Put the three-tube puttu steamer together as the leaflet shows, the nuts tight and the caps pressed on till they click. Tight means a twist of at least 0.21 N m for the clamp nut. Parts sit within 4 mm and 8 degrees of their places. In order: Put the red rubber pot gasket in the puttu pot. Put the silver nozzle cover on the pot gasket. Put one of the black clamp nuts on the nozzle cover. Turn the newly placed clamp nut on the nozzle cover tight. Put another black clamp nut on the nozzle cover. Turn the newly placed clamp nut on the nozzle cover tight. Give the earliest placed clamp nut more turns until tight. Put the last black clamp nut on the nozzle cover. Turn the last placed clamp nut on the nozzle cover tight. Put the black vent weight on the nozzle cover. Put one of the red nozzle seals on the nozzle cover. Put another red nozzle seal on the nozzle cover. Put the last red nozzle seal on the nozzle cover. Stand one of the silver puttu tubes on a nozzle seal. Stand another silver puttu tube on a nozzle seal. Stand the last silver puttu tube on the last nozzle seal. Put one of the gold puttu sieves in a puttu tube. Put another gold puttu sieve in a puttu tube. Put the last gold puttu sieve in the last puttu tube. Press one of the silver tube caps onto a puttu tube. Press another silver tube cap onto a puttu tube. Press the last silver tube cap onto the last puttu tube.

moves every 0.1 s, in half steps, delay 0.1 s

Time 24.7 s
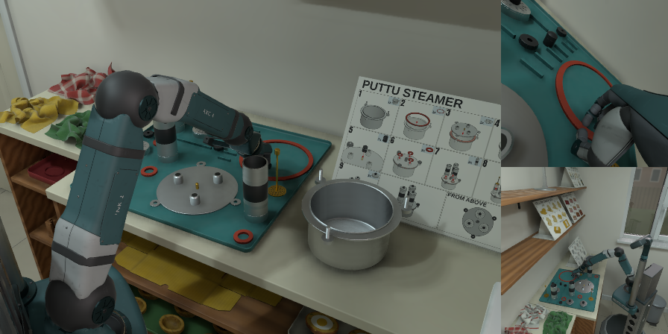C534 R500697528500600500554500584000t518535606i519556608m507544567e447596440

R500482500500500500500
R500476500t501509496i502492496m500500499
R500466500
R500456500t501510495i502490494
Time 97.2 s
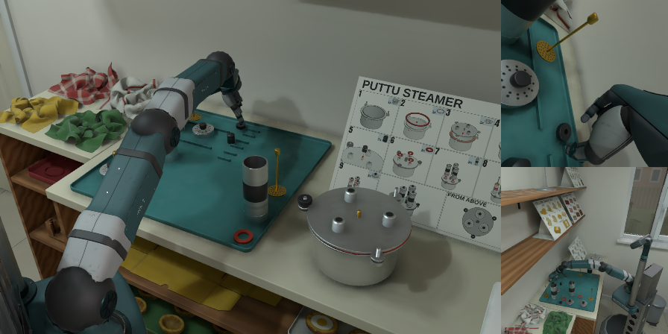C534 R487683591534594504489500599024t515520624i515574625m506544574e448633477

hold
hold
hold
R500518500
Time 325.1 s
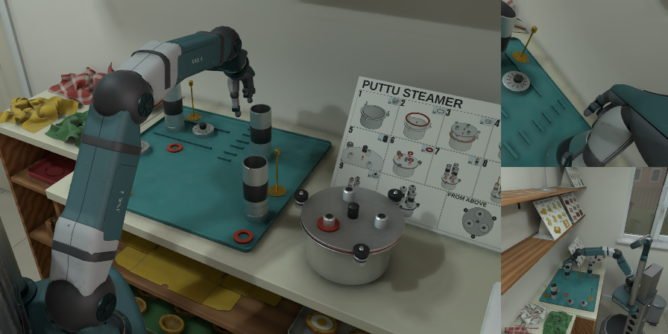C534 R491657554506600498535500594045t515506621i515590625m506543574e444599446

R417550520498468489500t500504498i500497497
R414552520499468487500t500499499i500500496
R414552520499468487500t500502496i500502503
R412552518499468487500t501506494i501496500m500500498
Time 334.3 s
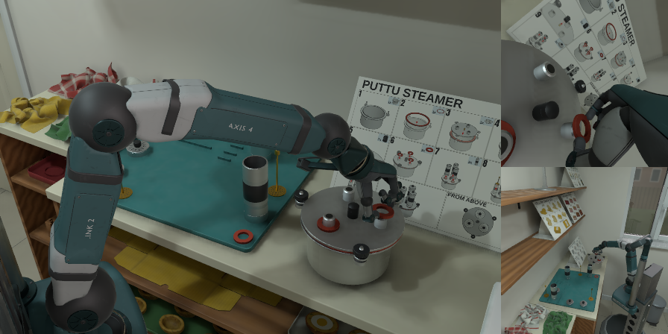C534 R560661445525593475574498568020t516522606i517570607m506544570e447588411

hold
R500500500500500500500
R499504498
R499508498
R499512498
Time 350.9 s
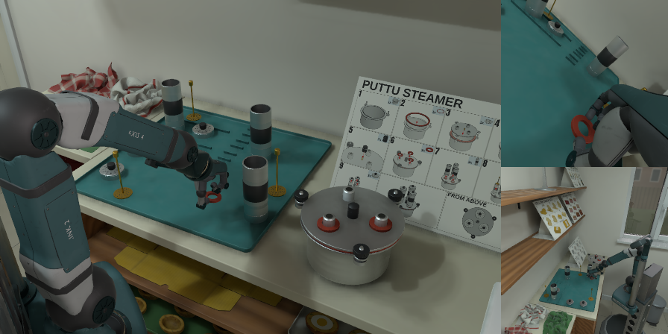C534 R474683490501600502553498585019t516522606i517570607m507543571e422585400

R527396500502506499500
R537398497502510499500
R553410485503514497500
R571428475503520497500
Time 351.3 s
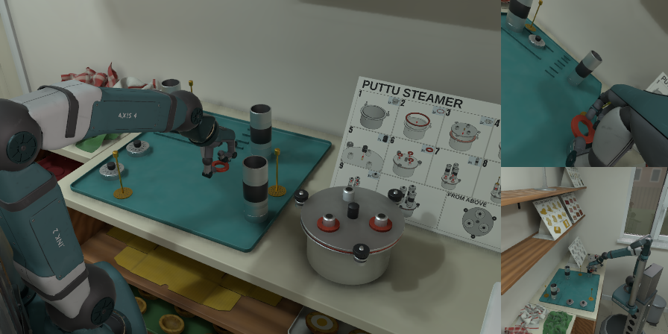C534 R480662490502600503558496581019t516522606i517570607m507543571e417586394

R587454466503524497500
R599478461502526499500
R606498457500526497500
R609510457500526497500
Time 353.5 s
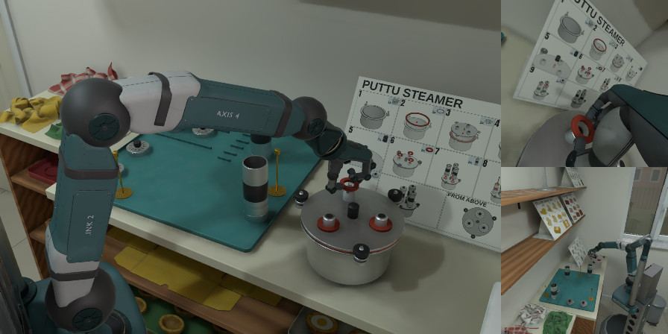C534 R547662468505600503590495543019t516522606i517570607m507543571e443588413

R500512500
R500508500
hold
hold
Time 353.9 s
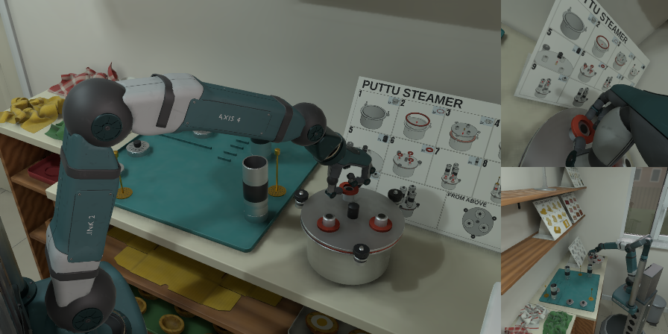C534 R547664468505600503590495543019t516522606i517570607m507543571e444588414

hold
R499506498
R499512498
R499518498
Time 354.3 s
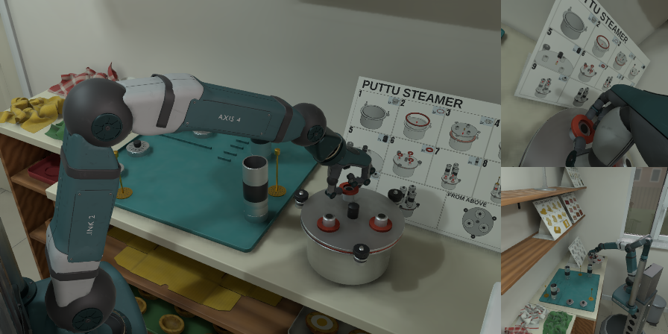C534 R547665468505600503590495543019t516522606i517571607m507543571e444588414

R500520500
R500512500
hold
hold
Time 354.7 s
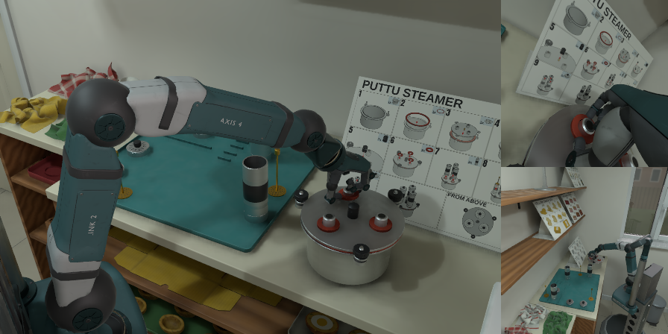C534 R547668468505600503590495543021t516522606i517573608m507543571e445588414

Rt501500500i500498500
Rt500501500i500499500
Rt500498500i500502500
Rt498496500i500504499
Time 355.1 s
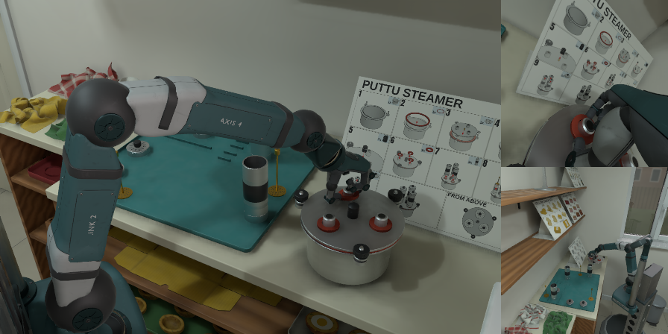C534 R546668468505600503590495543022t517521606i516573608m507543571e445588414

hold
Rt500498500
R500490500t501499500m500500502
R500472500m500500503
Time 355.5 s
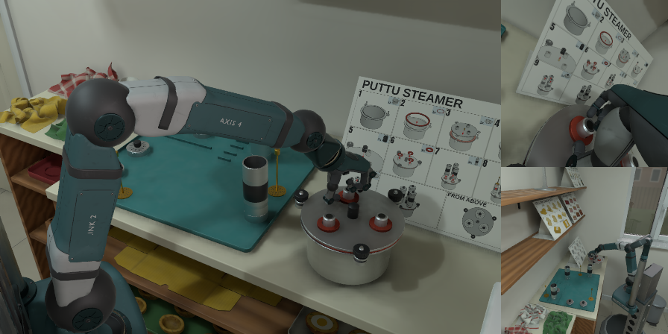C534 R546668468505600503590495543027t515518606i516577607m507543571e445588414

R500458500
R500456500
R500468500
R500484500m500500501
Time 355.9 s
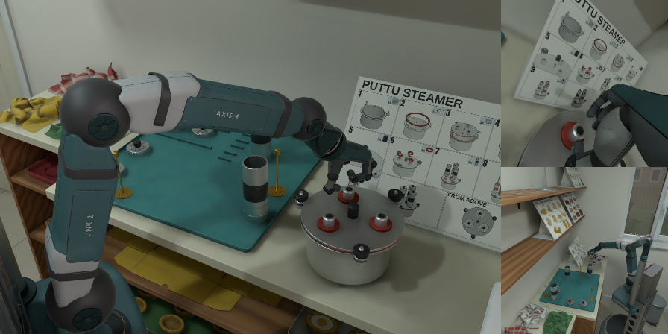C534 R546661468505600503590494543028t516518606i516577607m507543573e443587413

hold
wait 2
Rt500499501i499501502
Rt501495508i498506510
Rt502486515i498517516
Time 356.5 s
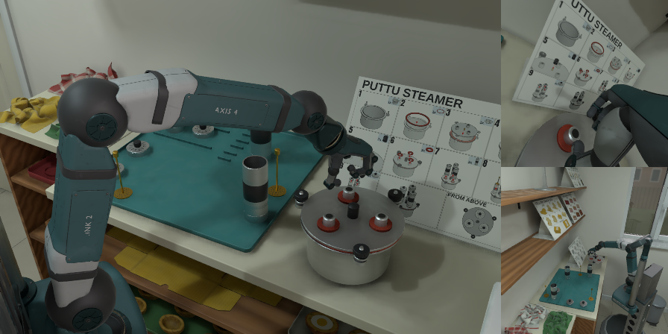C534 R546659468505600503590495543028t516517607i516578608m507543574e442587413

Rt498477515i500522513
Rt499477508
Rt499486502i501509500
Rt500494499i501504499
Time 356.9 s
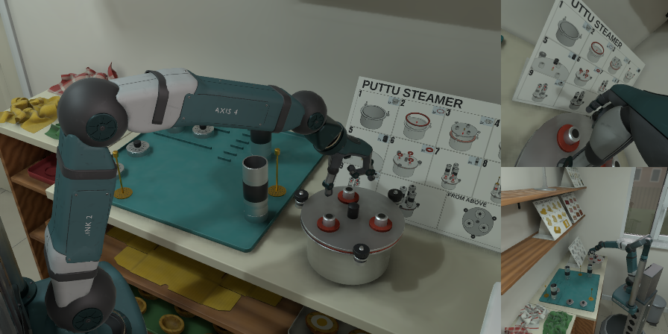C534 R546659468505600503590495543063t516494624i515602625m507543574e442587413

hold
Rt499499500
R490494504500498500500t500515501i500490501
R468482512498494501500t500515501i500488500
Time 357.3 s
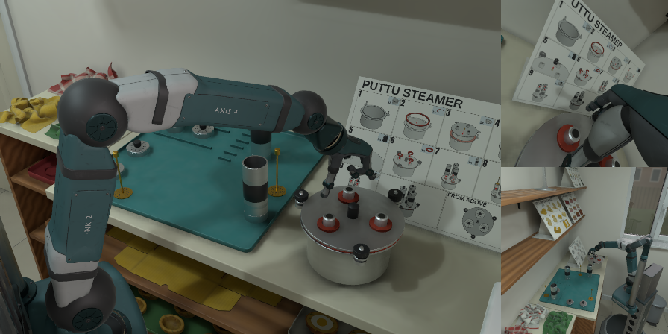C534 R546659468505600503590495543069t516488623i516603625m507543574e442587413

R445470522498490501500t500513500i500489500
R427462532498486501500t500502500i500498500m500500499
R415462537498484501500t500504500i500496500m500500498
R408466541498482504500t500502500i500498500m499500500
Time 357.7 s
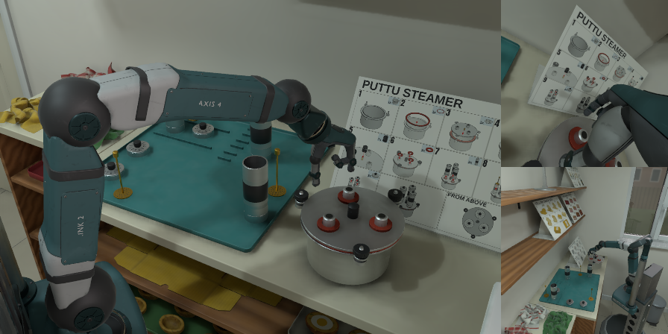C534 R538654471504600502588495548048t516504624i516590625m507543574e435586410

R404476542498480504500
R402488546498478504500
R402500546498478504500
R405514543498478504500
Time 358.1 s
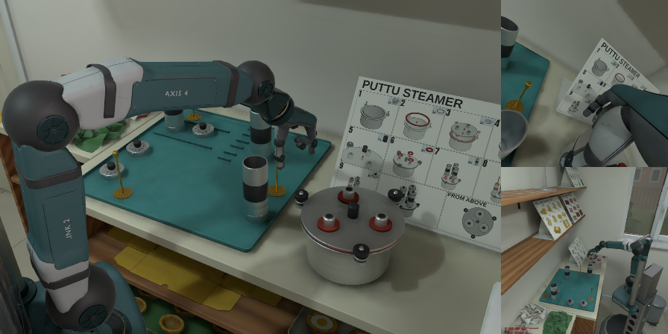C534 R517648480503600501579497561045t516506624i516588625m506543574e426585405

R417518539498480504500
R434516531500484503500
R456512523500490503500
R478506511
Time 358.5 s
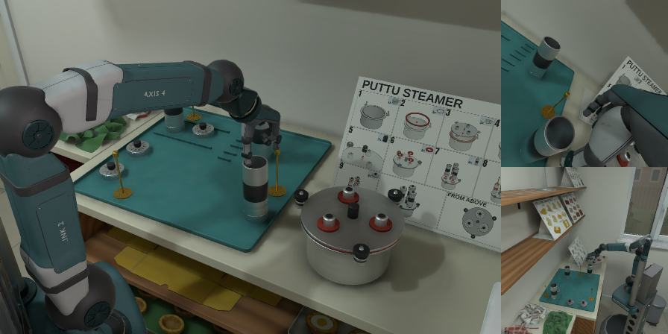C534 R501651487501600500570499572045t516506624i516588625m506543574e421585401

hold
R497500503
hold
hold
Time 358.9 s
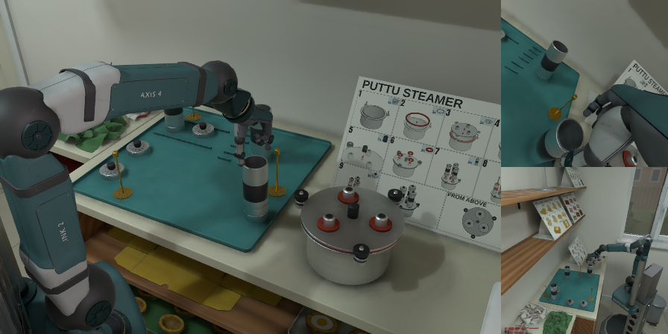C534 R498652488500600500569500573045t516506624i516588625m506543574e421585401

R500518503
R500534503
R501542502
R500536500
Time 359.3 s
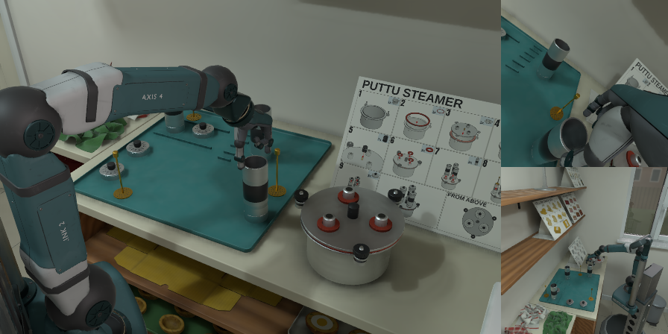C534 R498655488500600500568500573045t516506624i516588625m506543574e422585402

R499522498
hold
hold
hold
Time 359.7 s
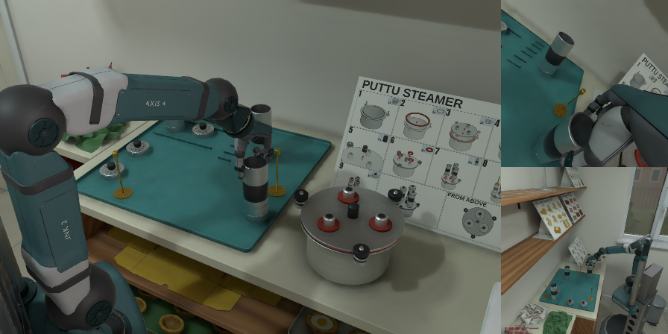C534 R498660488500600500568500573045t516506624i516588625m506543574e423585403

Rt500505500i500495500
hold
Ri500495500
Rt500504500i500495500
Rt500504500i500495500
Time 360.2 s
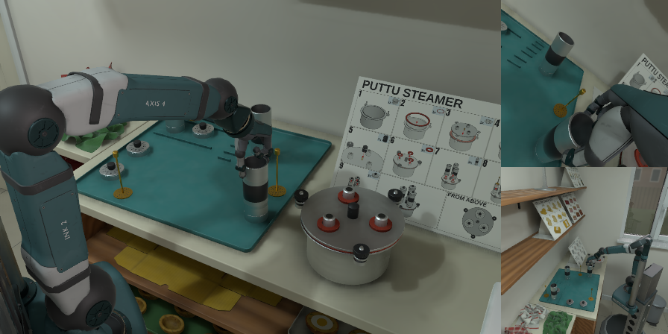C534 R498660488500600500568500573039t516510624i516584625m506543574e423585402

Ri500495500
Rt500503500i499500500
Ri500497500
Rt500507499i500492499m501500498
Rt500512499i501486498m501500497
R500496500m500500497
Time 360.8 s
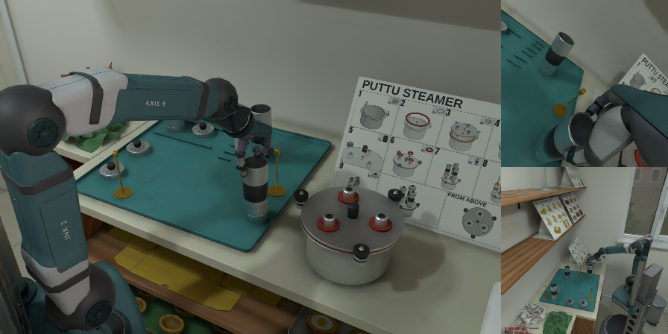C534 R498660488500600500568500573033t515513624i515580625m506543574e423585402

R500478500t501514498i502486498m500500497
R502452499m500500497
R503422497i501486498m500500497
R508402491500502500500m500500497
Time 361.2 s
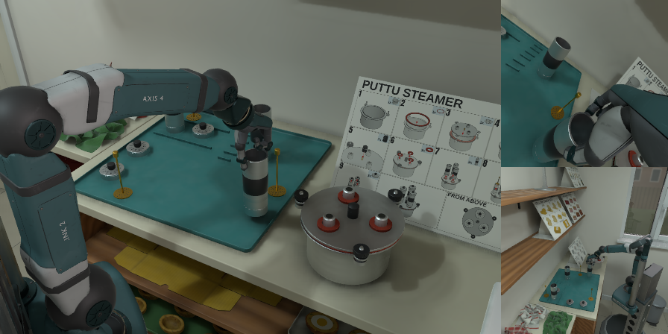C534 R498654488500600500569500573032t515514624i516579625m506543569e422585402

R521398476500508500500
R535402458500514500500m500500497
R549416444500520500500
R560426432500522500500
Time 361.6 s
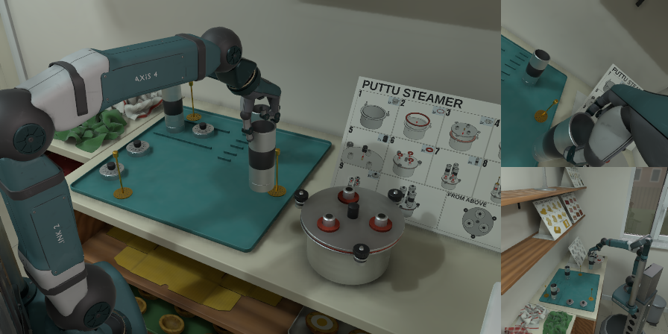C534 R502635484500600500572500569032t515514624i515579625m506543566e420585400

R567440422500524500500m500501498
R571450417498526501500
R577466411498528501500
R578480407499528498500
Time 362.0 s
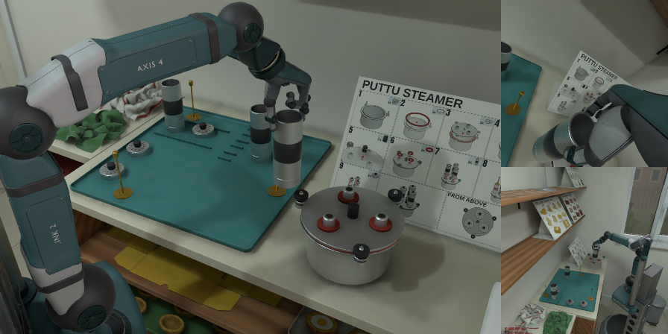C534 R514622469500600500583500555032t515514624i515579625m506544563e420585401

R580496406499528498500
R574508411499526498500
R555526433499518498500
R532534458499510498500
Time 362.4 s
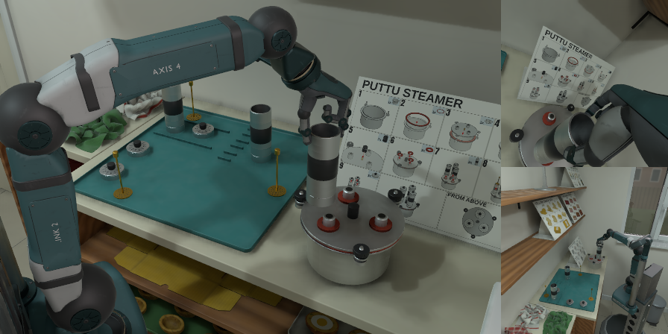C534 R529620452499600500593501538032t515514624i515579625m506544563e424585404

R514524477
R506510489
hold
hold
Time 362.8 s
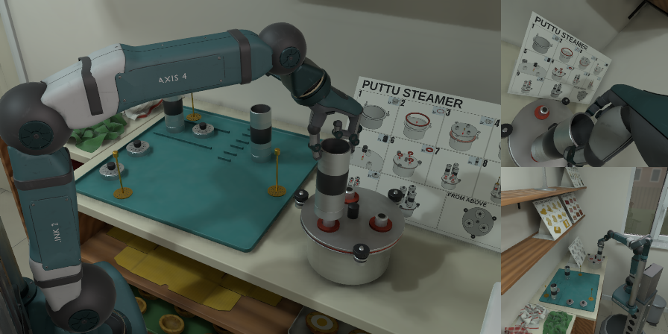C534 R534625447500600500594500534032t515514624i515579625m506544563e425585404

hold
hold
R500500500500502500500
R498504501501502502500
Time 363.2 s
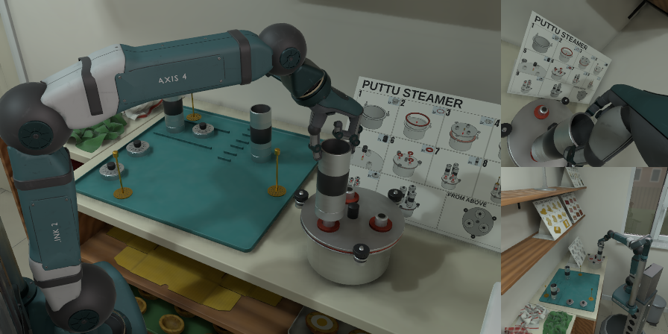C534 R534625446500600500594500534032t515514624i515579625m506544563e425585404

R498508501501502502500t500514498m500501499
R498510501
R500510500
R500510500
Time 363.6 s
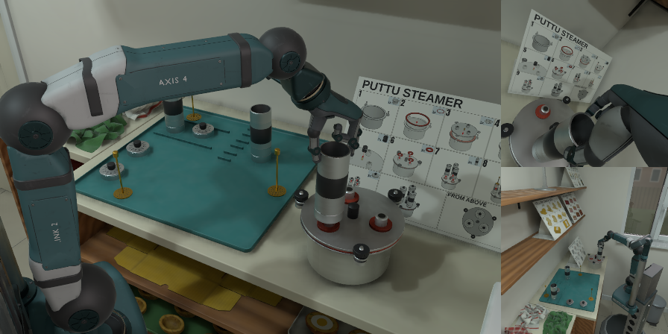C534 R534627447499600500595501533033t515514624i515579625m506545562e425585404

R500512500
R500498500
hold
hold
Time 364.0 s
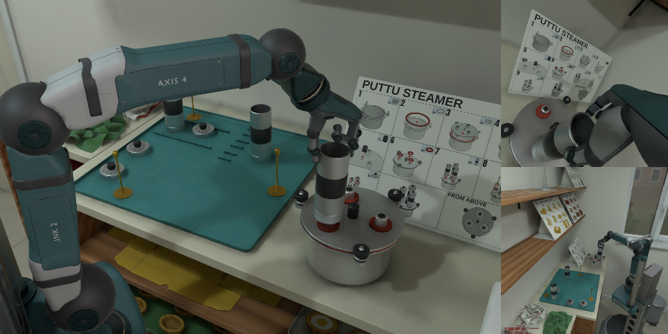C534 R534627447499600500595501533033t515514624i515579625m506545562e425585404

hold
hold
hold
hold
R500494500503502500500
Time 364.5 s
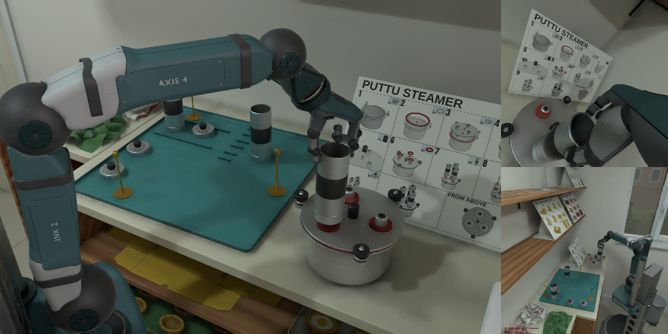C534 R534627447499600500595501533033t515514624i515579625m506545562e425585404

R500490500503504500500
hold
R502496499
R503498497
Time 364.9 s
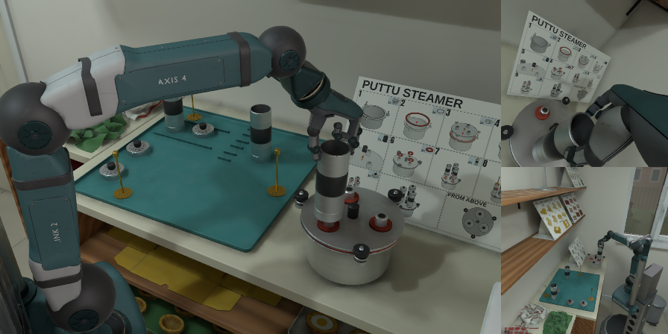C534 R534626447499600502595500531033t515514624i515579625m506545562e425585404

R503498497
hold
R502502499
R500506500
